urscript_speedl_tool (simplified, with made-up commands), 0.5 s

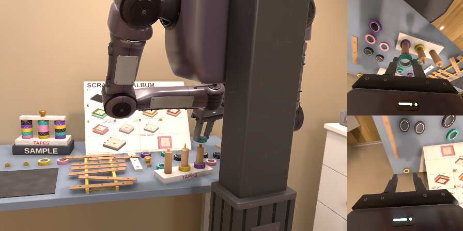R 190 270 1372, -11 91 41, -97 0 -25, 42. L 110 338 1130, -17 97 19, -74 0 -67, 40. Base. Camera 472, 1 23 97, 100 -4 0

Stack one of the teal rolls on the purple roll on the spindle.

right: speedl(in_tool([0.000, 0.000, 0.000, 0.00, 0.00, 0.00]), a=5)
right: rq_move(158)
left: speedl(in_tool([0.006, -0.002, 0.027, 0.00, 0.00, 0.00]), a=5)
left: rq_move(170)
set_base([0.000, 0.000, 0.000])
